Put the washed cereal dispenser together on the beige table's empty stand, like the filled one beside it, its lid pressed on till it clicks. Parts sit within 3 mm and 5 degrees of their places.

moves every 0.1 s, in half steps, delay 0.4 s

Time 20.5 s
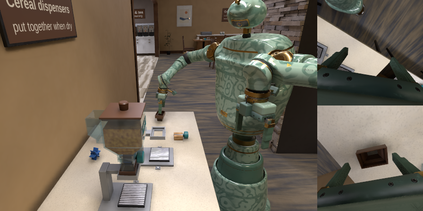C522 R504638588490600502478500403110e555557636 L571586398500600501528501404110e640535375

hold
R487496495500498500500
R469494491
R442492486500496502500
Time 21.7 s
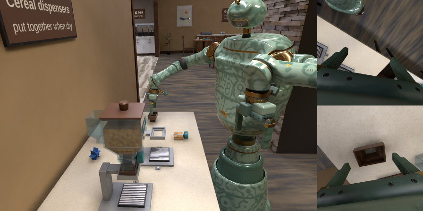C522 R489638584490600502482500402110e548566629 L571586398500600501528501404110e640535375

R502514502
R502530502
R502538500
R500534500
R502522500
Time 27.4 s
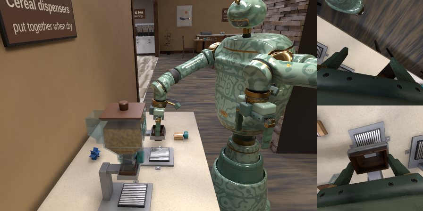C522 R497619476491600501493500400085e520570545 L571586398500600501528501404110e640535375

hold
hold
hold
hold
hold
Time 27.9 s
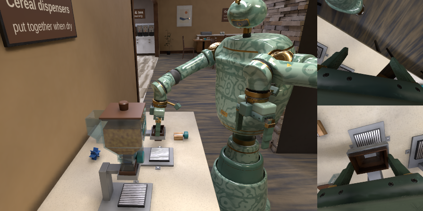C522 R497619476490600501493500400086e520570545 L571586398500600501528501404110e640535375

R500486504
R499468508
R483450528498500504500
R466448554501500508500
R449462578501500510500
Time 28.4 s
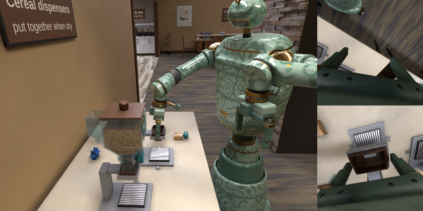C522 R497619475490600501493500400101e520570544 L571586398500600501528501404110e640535375

R440482593501500510500
R437498600501500510500
R439506600501500510500e503516580
R441512597501500510500
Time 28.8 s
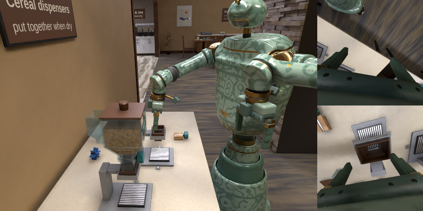C522 R493610481488599501493500400101e517566550 L571586398500600501528501404110e640535375

R441516597501500510500
R439524598501500512500
R440532593501500512500
R444544591501500510500
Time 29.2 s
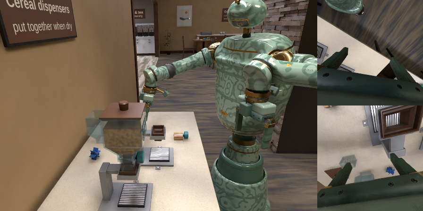C522 R482608498481598501493500400101e515566567 L571586398500600501528501404110e640535375

R447556585501502510500
R458572569501502510500
R469580550501500508500
R483570528501500506500
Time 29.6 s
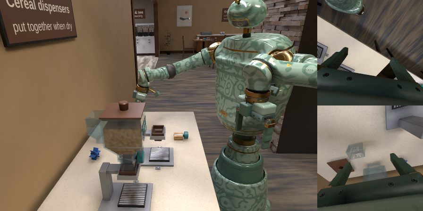C522 R467614521473596501494500400101e518570582 L571586398500600501528501404110e640535375

R493550513
R500526502
hold
hold
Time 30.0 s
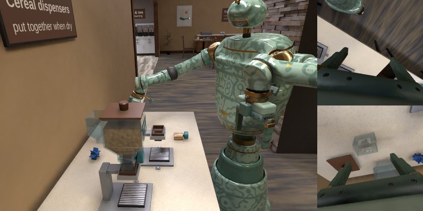C522 R458628535468595502493500400101e523575589 L571586398500600501528501404110e640535375

hold
hold
R500514500
R502528500500502500500
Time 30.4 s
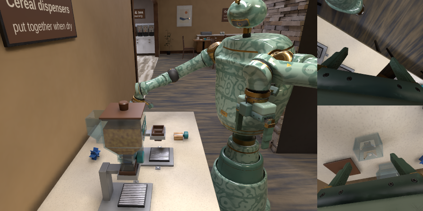C522 R457634537466594502493500400101e524578589 L571586398500600501528501404110e640535375

R502542500
R502544500
R500542500
R500534500
R502520500
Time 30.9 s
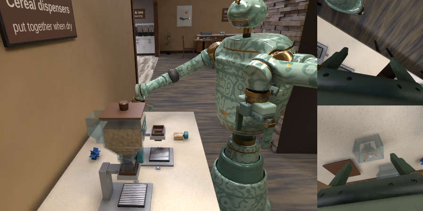C522 R457637537466594503492500400101e525579588 L571586398500600501528501404110e640535375

hold
hold
hold
hold
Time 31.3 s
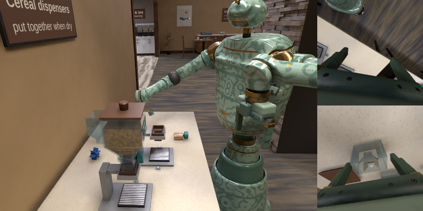C522 R457646537466594503492500400101e526582586 L571586398500600501528501404110e640535375

R500498500500500500468
hold
hold
hold
hold
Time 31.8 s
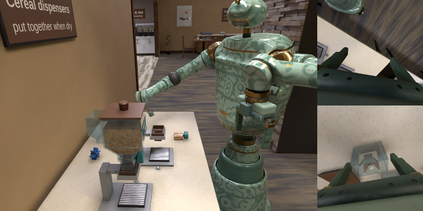C522 R457647537466594503492500400101e526583586 L571586398500600501528501404110e640535375

hold
R502484500500500500490
R504464496
R512438481
R526422459
R536416444
